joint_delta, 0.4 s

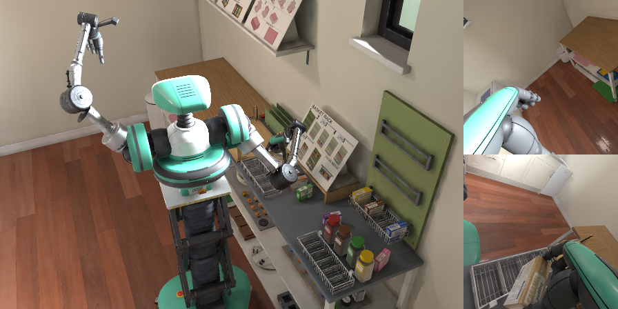R joints -46 24 62 118 89 -92 -72, 163 -470 213, 1 1 -100, 71 70 1, 57, tips 15 -1 125, 15 96 126, 7 45 63, -10 42 56, -22 42 51. L joints -6 141 48 74 125 -92 23, 393 267 793, 0 0 -100, -100 0 0, 96, tips 15 12 123, 21 -106 124, 4 -106 125, -13 -107 122, -28 -104 102. Torso joints 435. Base. Camera -1457 252 1543, 77 -23 -60, -32 -95 -4

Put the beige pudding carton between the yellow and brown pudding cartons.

R465408603509500516546485t501518501i500484501m500500500r500500500l500500500 B500500500
